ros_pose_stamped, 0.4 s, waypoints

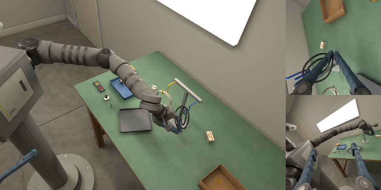R 305 -228 1259, 16 98 -7, 94 -17 -29, 124. L 810 138 983, 57 13 -81, -75 -33 -58, 2. Camera 750 -452 1850, -14 66 -74, 97 24 3
right_pose: {position: {x: 0.3052, y: -0.2279, z: 1.2591}, orientation: {x: -0.621, y: -0.387, z: -0.449, w: 0.513}}
right_gripper: {position: 0.1240}
left_pose: {position: {x: 0.8102, y: 0.1382, z: 0.9834}, orientation: {x: -0.787, y: 0.534, z: -0.212, w: 0.224}}
left_gripper: {position: 0.0022}

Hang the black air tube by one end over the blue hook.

right_pose: {position: {x: 0.3050, y: -0.2279, z: 1.2591}, orientation: {x: -0.620, y: -0.387, z: -0.449, w: 0.514}}
left_pose: {position: {x: 0.8132, y: 0.1383, z: 0.9537}, orientation: {x: -0.792, y: 0.530, z: -0.206, w: 0.225}}
left_gripper: {position: 0.0003}
